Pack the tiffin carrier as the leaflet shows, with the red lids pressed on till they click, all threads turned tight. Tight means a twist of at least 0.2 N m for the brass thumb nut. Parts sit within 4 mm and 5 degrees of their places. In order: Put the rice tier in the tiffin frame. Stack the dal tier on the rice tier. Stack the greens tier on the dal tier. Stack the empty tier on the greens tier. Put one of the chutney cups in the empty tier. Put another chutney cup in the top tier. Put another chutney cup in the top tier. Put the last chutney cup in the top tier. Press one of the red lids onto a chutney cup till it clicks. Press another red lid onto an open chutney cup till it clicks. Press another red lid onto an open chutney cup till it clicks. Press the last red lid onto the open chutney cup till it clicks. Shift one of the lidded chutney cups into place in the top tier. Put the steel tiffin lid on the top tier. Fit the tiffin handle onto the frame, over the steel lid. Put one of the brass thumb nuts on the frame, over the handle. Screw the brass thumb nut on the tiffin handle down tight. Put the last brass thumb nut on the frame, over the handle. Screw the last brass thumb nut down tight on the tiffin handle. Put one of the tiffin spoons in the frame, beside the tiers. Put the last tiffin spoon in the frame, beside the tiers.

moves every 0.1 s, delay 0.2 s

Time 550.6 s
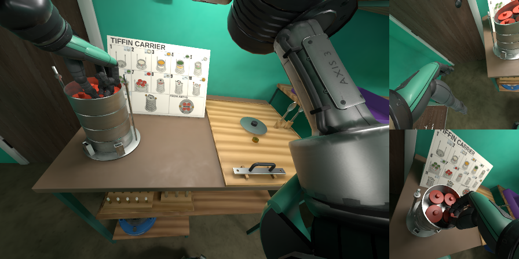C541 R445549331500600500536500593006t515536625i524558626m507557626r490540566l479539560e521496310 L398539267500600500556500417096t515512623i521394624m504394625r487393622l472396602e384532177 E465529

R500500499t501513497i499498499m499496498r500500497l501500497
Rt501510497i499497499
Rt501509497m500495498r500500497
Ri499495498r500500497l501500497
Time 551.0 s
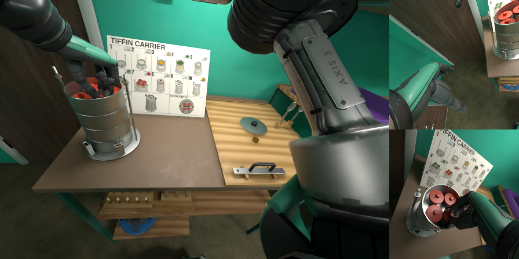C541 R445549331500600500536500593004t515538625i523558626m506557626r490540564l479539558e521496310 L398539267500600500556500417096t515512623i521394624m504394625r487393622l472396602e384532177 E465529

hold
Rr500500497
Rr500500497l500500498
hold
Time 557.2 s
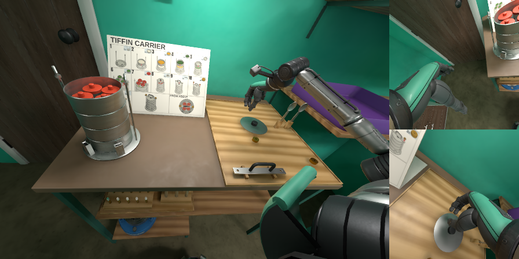C541 R574576383499600499495501600017t515531625i524563625m507563625r490541566l479539560e612551284 L398539267500600500556500417096t515512623i521394624m504394625r487393622l472396602e384532177 E465529

R513513490e502514485
R504508495500499499500
R501503499
R500501500
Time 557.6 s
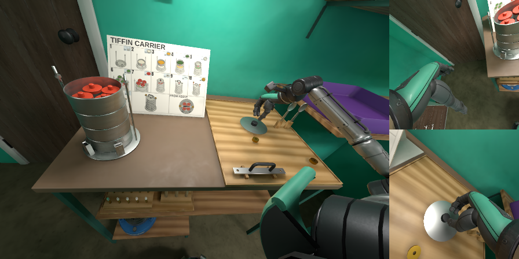C541 R584583380499600500492500600017t515531625i524563625m507563625r490541566l479539560e613556278 L398539267500600500556500417096t515512623i521394624m504394625r487393622l472396602e384532177 E465529

hold
hold
hold
R498507501t500495500i500505500m500505500
R497515502t500489500i500510500m500510500
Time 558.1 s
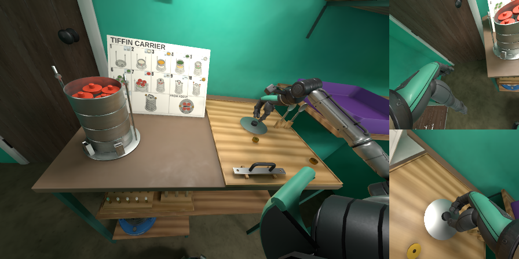C541 R584584380500600500491500600017t515531625i524563625m507563625r490541566l479539560e613556278 L398539267500600500556500417096t515512623i521394624m504394625r487393622l472396602e384532177 E465529

R498517501
R500513500
R500508499
R500504500
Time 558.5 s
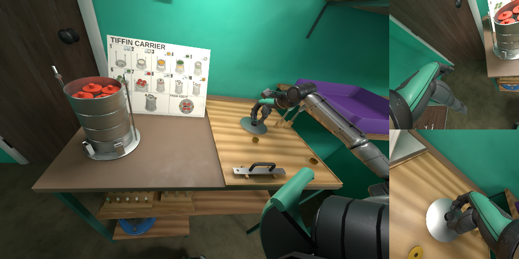C541 R583589380500600500491500600034t515522625i524571625m507571625r490541566l479539560e614556277 L398539267500600500556500417096t515512623i521394624m504394625r487393622l472396602e384532177 E465529

hold
hold
hold
Rt500507500i500496500m500495500
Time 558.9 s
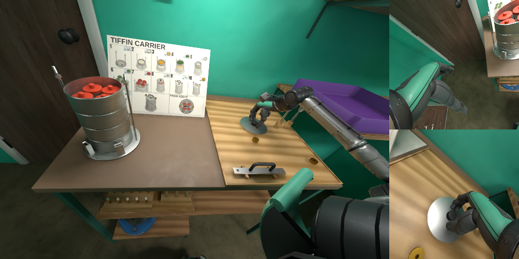C541 R583591380500600500491500600038t515520625i524573625m507573625r490541566l479539560e614556277 L398539267500600500556500417096t515512623i521394624m504394625r487393622l472396602e384532177 E465529

hold
Rt500507500i500496500m500495500
Rt500506500i500496500m500495500
Rt500505500i500496500m500495500
Rt500505500i500496500m500495500
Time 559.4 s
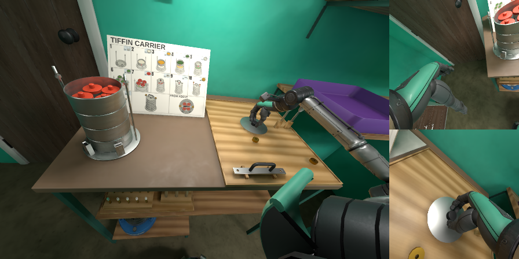C541 R583591380500600500491500600027t515527625i524569625m507568625r490541566l479539560e614556277 L398539267500600500556500417096t515512623i521394624m504394625r487393622l472396602e384532177 E465529

Rt500500499i500496500m500500499
Rt500505499i500499500m500497499
Rt501511497i499497499m499495498r500500498l500500499
Rt502516496i499496499m499493498r500500497l500500497
R500495499t501512497m499494498
R499486499m500494498r500500497e499502501
